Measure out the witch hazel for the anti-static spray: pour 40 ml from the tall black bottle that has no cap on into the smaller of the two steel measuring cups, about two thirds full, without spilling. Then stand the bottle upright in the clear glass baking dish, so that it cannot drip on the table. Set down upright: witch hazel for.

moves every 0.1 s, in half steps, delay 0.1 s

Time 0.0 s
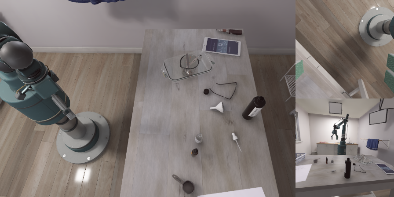C559 R390677348499600498432501573164e277530434

hold
R500504500
R500512500e500512500
R500524500e498528501
R500536500e500538500
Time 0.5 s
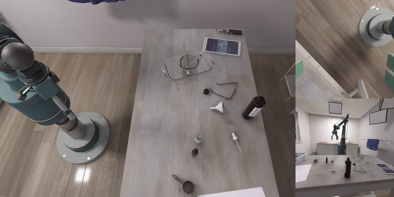C559 R390679348499600498432501573164e277531434

R500546500e503540497
R500550500e505540497
R500546500e503540497
R500542500e500540500
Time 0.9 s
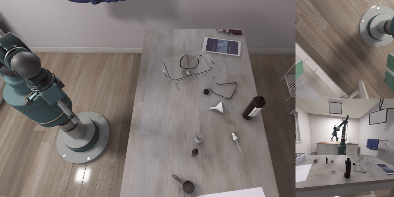C559 R390690348499600498432501573164e278539433

R500540500e500540500
R500538500e498540501
R500538500e498540501
R500540500e499540502
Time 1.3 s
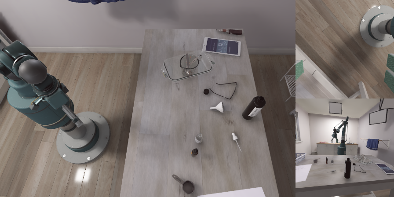C559 R390699348499600498432501573164e278548433

R500540500e499540502
R500538500e498540501
R500538500e498540501
R500540500e500540500
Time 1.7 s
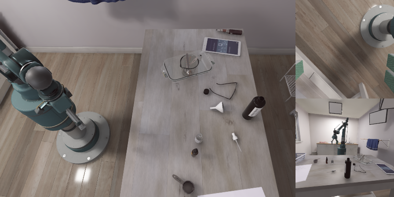C559 R390707348499600498432501573164e278557433

R500538500e498540501
R500536500e497540503
R500530500e495540505
R500518500e492532506
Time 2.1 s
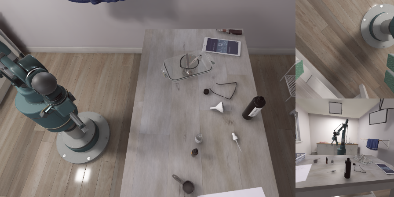C559 R390716348499600498432501573164e278566433

hold
hold
R500502500
hold
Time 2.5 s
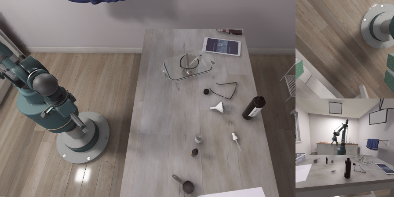C559 R390717348499600498432501573164e277570434

hold
R518500503498496499460
R540498504496490499460
R567494505494484500460
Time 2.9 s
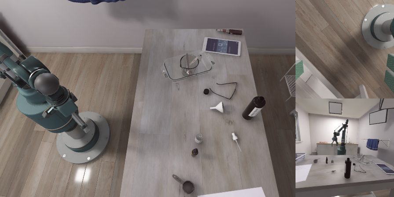C559 R393717348500600497430502572164e277570433

R587492508492480500500
R601490510490476497460
R603490511491474496461
R605490511491474496500
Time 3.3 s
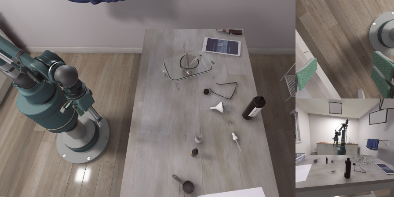C559 R412715350500599489420506559110e286569426

R607490512491474496500
R607490512491474496500
R607490512491474496500
R607490512491474496500
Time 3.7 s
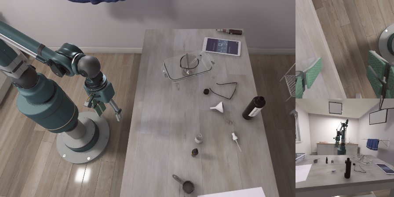C559 R436713353503598481410510542099e299569419

R605490509491474496500
R605490509491472496500
R607490512491472496500
R607490512489474495500
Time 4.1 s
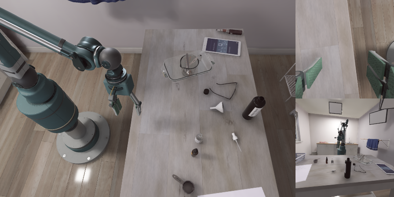C559 R459710355507597475403513522099e313570415

R607490510489474495500
R605490509491474496500
R607490512491472496500
R607490512489472495500
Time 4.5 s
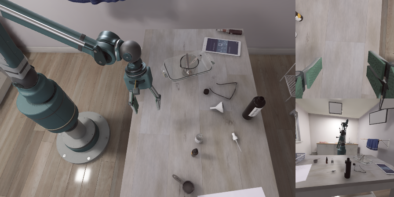C559 R482708358513594470401514502099e328573413

R607490512489474495500
R605490509489474495500
R605490509489472495500
R607490510489472493500
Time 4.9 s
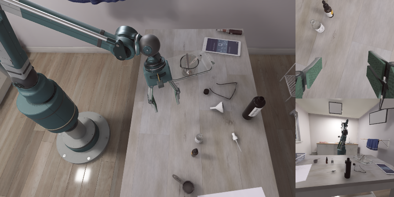C559 R506706361520592465403514481099e343577412

R607490510489474493500
R607488510489474495500
R607488510489472495500
R605490509489472495500
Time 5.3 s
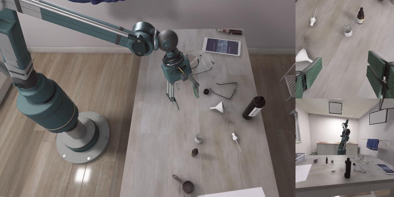C559 R530703363528589463409512461099e357583412

R605490509489472495500
R607490510489472495500
R607488510489472495500
R607490510489474495500
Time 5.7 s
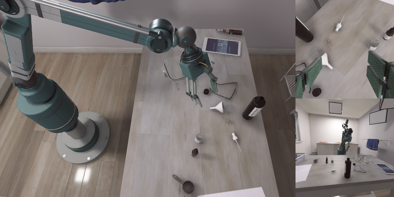C559 R553701366535586463419509443099e371590412

R605490509489474493500
R607490510489472493500
R605488509489472495500
R603490509489474495500
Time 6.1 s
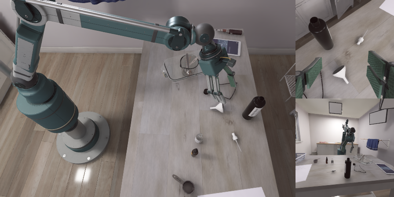C559 R577699369543583464431504427099e386600412

R593490508489476493500
R573492505491480494500
R549494503496486493500
R525496500498492493500
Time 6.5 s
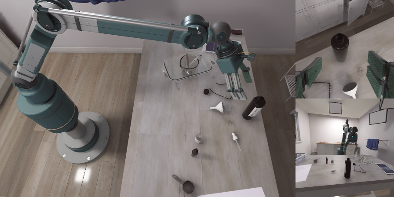C559 R595697371549580466443499418099e398612411

hold
hold
hold
hold
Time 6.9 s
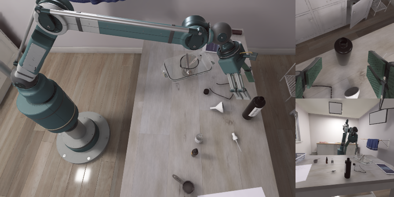C559 R597697371552579466445500416099e399612411

R510514494
R522530487
R538550481
R548560475
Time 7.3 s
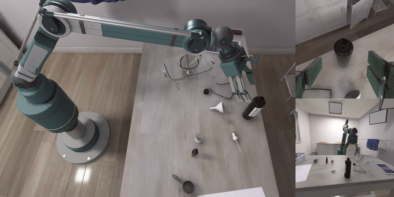C559 R600701369552579467445500416099e401615411

R553572471
R552574468
R545568471
R538556475500500500480
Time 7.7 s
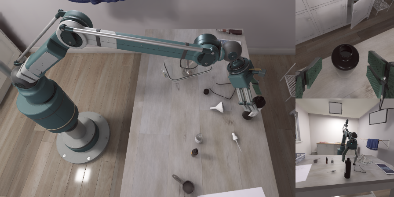C559 R612717363551579467445500416099e413629407

R525538484
R517528490
R508512494
hold
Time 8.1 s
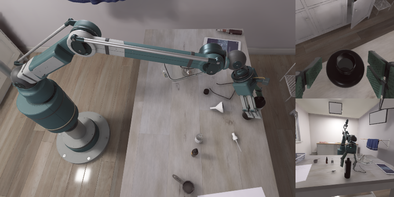C559 R617725360551579467445500416096e420640405

hold
R499500502500500500473
hold
hold
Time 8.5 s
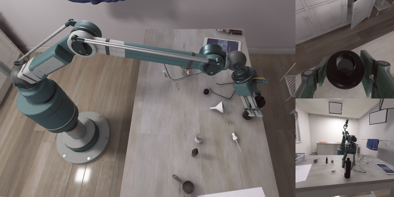C559 R617725360551579467445500416057e420640405

hold
hold
hold
R500486500
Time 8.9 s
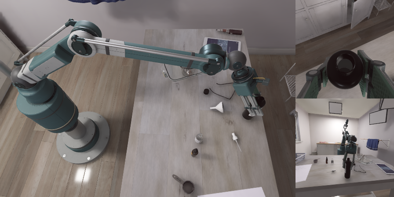C559 R617725360551579467445500416054e420640405

R500470500
R497450497
R493438494
R487434488
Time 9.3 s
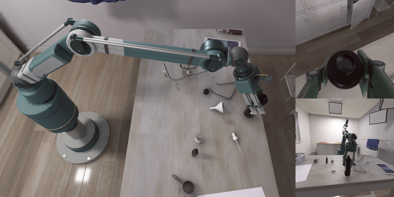C559 R617717359551579467445500416054e419639405

R482440483
R482454481
R485470486
R492486492
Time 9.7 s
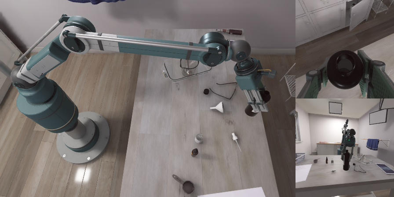C559 R613706356551579467445500416054e415633404

hold
hold
hold
hold
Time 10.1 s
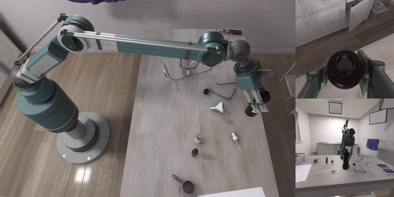C559 R612705355551579467445500416054e414632404

R490500491502504499500
R478502480507508498500
R464506464514514495500
R455510453518520494500
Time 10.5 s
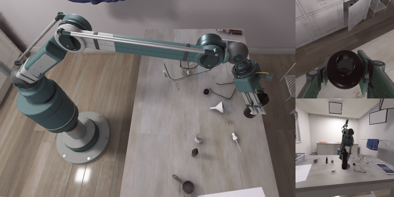C559 R609706352551579467442504419054e413630403

R446510444520524495500
R443512441522526495500
R441512441524528496500
R441512441524526496500
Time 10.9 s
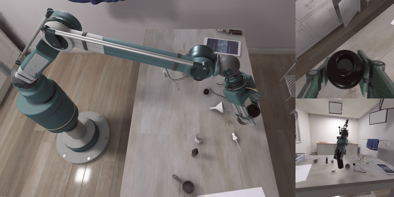C559 R598709340550581470429520433054e405622397

R443512441522526495500
R442510439522528495500
R443512441522526495500
R442512439522526495500
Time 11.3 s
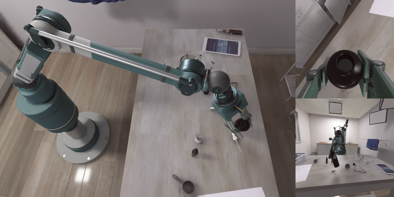C559 R585712326549583475418534453054e398615391

R443514441522526495500
R443514441521526497500
R441512441523526498500
R443512441524528496500
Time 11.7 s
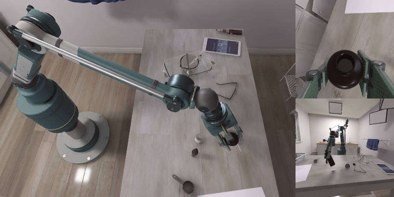C559 R572715313549585480413544477054e391610385

R444512440522528495500
R443512441520526495500
R442512439522526495500
R442512439522526495500
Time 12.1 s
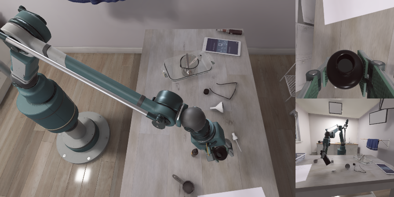C559 R560719300550585484414551503054e385607379

R444512440522526495500
R445512444522526494500
R445512444522524495500
R449510449519522497500
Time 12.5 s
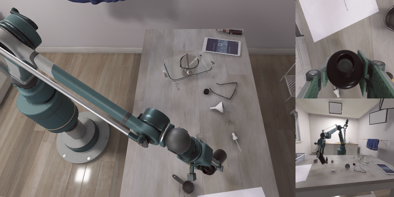C559 R547722287551585489420552528054e379605373

R463506459513518497500
R476504473509512498500
R487502488504506499500
R495500497502502501500
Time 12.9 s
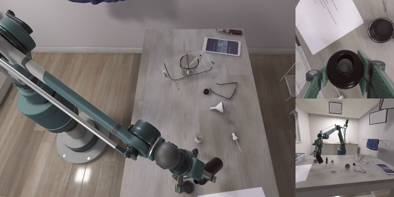C559 R540724279552585491425551542054e375604368

hold
hold
R501512502503500495500
R501524502509500488500
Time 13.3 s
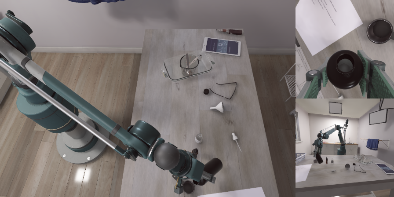C559 R540724279552585492425551543054e375604368

R502528501510500486500
R499526502510500486500
R501526504509500488500
R499526504509500488500
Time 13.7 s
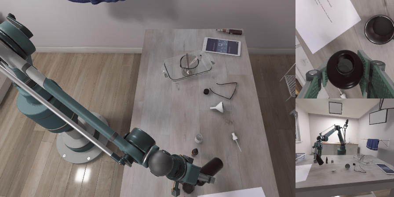C559 R540731279561579497431555547054e375606365

R499524504509500490500
R498524499509500490500
R498516501509500490500
R498510501508500492500
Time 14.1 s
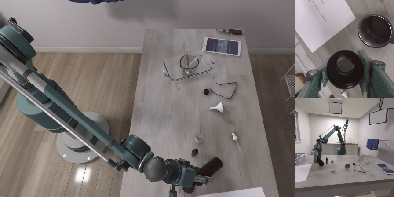C559 R540736280567574502436558550054e375608362

R499506502508500494500
R500508500506500493500
R500506500506500491500
R500504500506500493500
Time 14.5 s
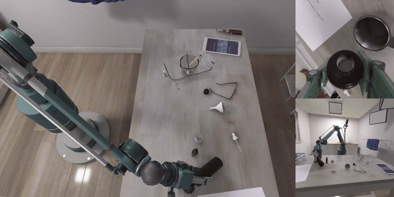C559 R540738280572570505439559553054e375609360

R500504500505500495500
R499502502503498495500
R500502500503498495500
R500500500503500497500
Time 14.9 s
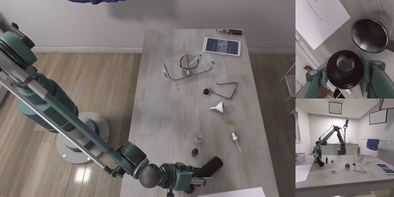C559 R540739280574566507441560555054e376610358

hold
hold
hold
hold
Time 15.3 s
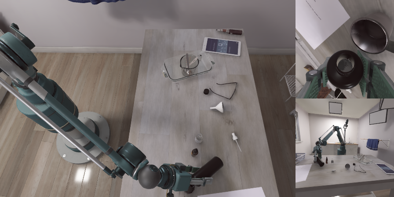C559 R540739280575566508442559556054e376610358

R500498500503500497500
R499498502503500495500
R500498500503500495500
R500498500503500495500
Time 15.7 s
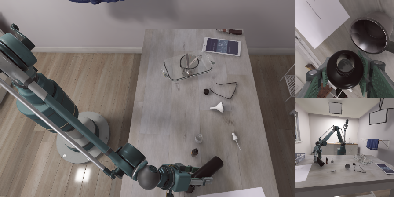C559 R540739281576564509443560556054e376611358

R500498500505500495500
R499498502506500493500
R498498499504500493500
R498498499503500495500
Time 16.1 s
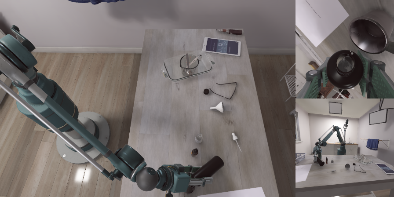C559 R541739281579561511446560558054e376611356

hold
hold
hold
hold
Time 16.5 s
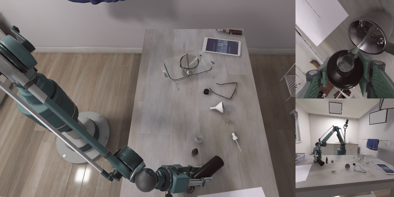C559 R541739281580560511446560559054e376612356

hold
hold
R500498500501500498500
hold
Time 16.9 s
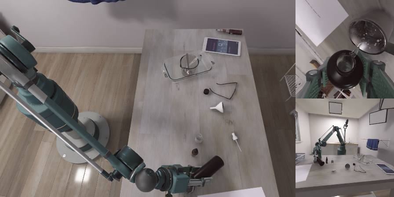C559 R541739281580559511446560559054e376612356

R500498500503500497500
hold
hold
R498498499500500500500
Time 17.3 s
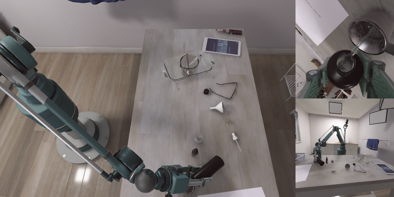C559 R541739281580558512447561560054e376612355

hold
hold
hold
hold
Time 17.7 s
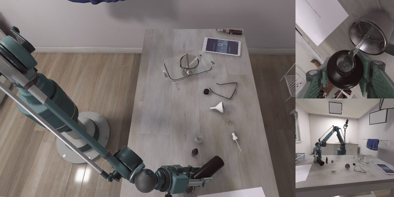C559 R541739281580559512447561559054e376612355

hold
R500498500501500498500
R500498500503500497500
hold
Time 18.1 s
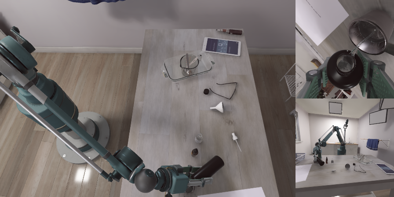C559 R541739281581558512448561560054e376612355

hold
hold
R500500500501500498500
hold
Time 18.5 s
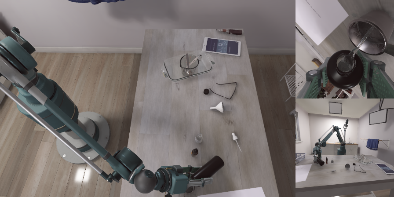C559 R541739281581557512448561560054e376612355

hold
hold
hold
hold
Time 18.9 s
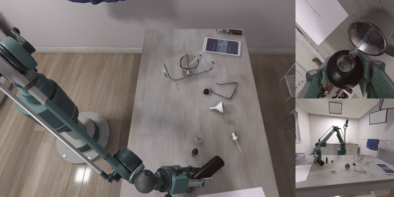C559 R541739281581557512448561560054e376612355

hold
hold
hold
hold
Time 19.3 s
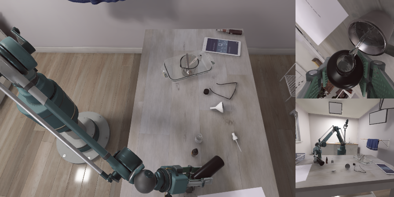C559 R541739281581557512448561560054e376612355

hold
hold
R498498499497500505500
R498498499493500511500
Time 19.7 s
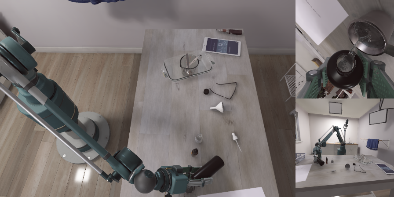C559 R541739281581558512448561560054e376612355

R499498502493500511500
R500500500494500507500
R498498499494500507500
R498496499493500511500
